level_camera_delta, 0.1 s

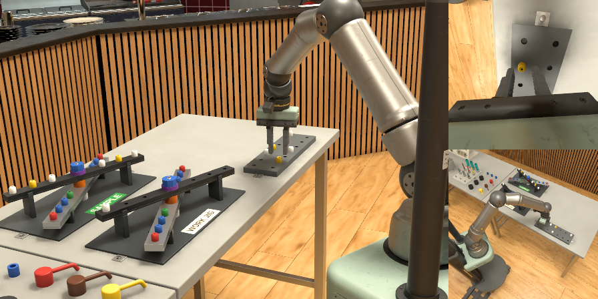R 128 569 1616, 0 100 0, -96 0 28, 30. Base. Camera 1422, -1 33 94, 100 4 0

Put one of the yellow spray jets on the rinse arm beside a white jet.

R500502500500500500500 B500500500
